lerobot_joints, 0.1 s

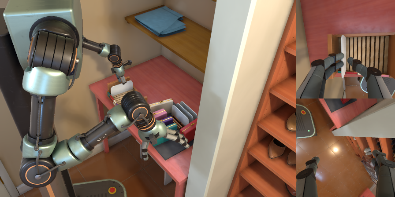R joints -23 18 142 12 -93 17, 361 -265 398, 41 0 -91, 91 -5 41, 126, tips 0 -75 146, 12 74 147, -12 74 147. L joints -25 31 86 16 -52 112, 276 481 126, 15 22 -96, 29 -94 -17, 8, tips 0 13 146, 12 -12 146, -12 -12 146. Torso joints 923. Base. Camera 199 -872 1185, 13 74 -66, 99 -17 0
{"right_j1.pos": -22.9, "right_j2.pos": 18.0, "right_j3.pos": 141.6, "right_j4.pos": 12.3, "right_j5.pos": -93.2, "right_j6.pos": 16.8, "right_grip.pos": 100, "right_thumb_x.pos": 0.0, "right_thumb_y.pos": -74.9, "right_thumb_z.pos": 145.6, "right_index_x.pos": 11.5, "right_index_y.pos": 73.6, "right_index_z.pos": 146.7, "right_middle_x.pos": -11.5, "right_middle_y.pos": 73.6, "right_middle_z.pos": 146.7, "left_j1.pos": -25.5, "left_j2.pos": 30.7, "left_j3.pos": 85.8, "left_j4.pos": 16.1, "left_j5.pos": -52.5, "left_j6.pos": 112.4, "left_grip.pos": 6, "left_thumb_x.pos": 0.0, "left_thumb_y.pos": 13.1, "left_thumb_z.pos": 145.6, "left_index_x.pos": 11.5, "left_index_y.pos": -11.9, "left_index_z.pos": 146.3, "left_middle_x.pos": -11.5, "left_middle_y.pos": -11.9, "left_middle_z.pos": 146.3, "t1.pos": 923.4, "forward.pos": 0.0, "left.pos": 0.0, "turn_left.pos": 0.0}

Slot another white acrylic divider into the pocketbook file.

{"right_j1.pos": -22.9, "right_j2.pos": 18.0, "right_j3.pos": 141.7, "right_j4.pos": 12.3, "right_j5.pos": -93.3, "right_j6.pos": 16.8, "right_grip.pos": 100, "right_thumb_x.pos": 0.0, "right_thumb_y.pos": -74.9, "right_thumb_z.pos": 145.6, "right_index_x.pos": 11.5, "right_index_y.pos": 73.6, "right_index_z.pos": 146.8, "right_middle_x.pos": -11.5, "right_middle_y.pos": 73.6, "right_middle_z.pos": 146.8, "left_j1.pos": -23.9, "left_j2.pos": 28.2, "left_j3.pos": 86.6, "left_j4.pos": 14.3, "left_j5.pos": -53.0, "left_j6.pos": 104.6, "left_grip.pos": 7, "left_thumb_x.pos": 0.0, "left_thumb_y.pos": 13.4, "left_thumb_z.pos": 145.6, "left_index_x.pos": 11.5, "left_index_y.pos": -11.9, "left_index_z.pos": 146.2, "left_middle_x.pos": -11.5, "left_middle_y.pos": -11.9, "left_middle_z.pos": 146.3, "t1.pos": 923.4, "forward.pos": 0.2, "left.pos": -0.1, "turn_left.pos": 0.0}
